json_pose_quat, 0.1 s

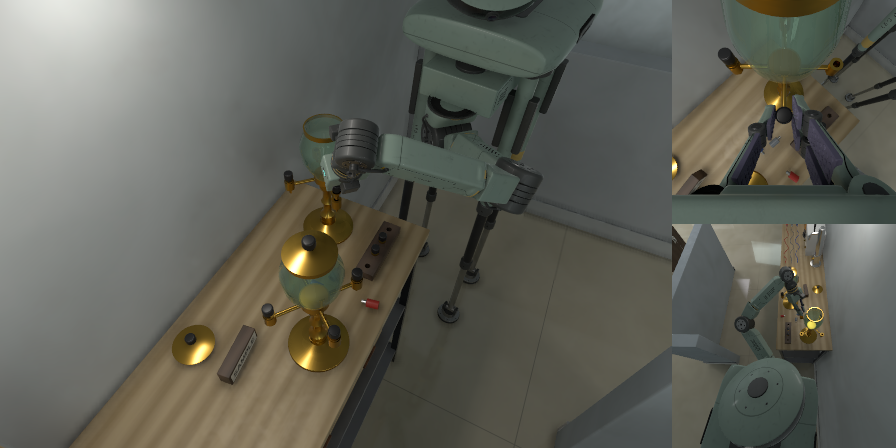R 624 -78 257, -32 -42 -85, -80 60 1, 20. Base. Camera 1170 336 922, -52 -40 -76, -60 80 -1
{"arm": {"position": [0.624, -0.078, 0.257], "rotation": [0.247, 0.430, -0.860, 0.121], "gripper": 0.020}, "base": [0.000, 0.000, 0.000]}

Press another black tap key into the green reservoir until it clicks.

{"arm": {"position": [0.622, -0.081, 0.254], "gripper": 0.012}}
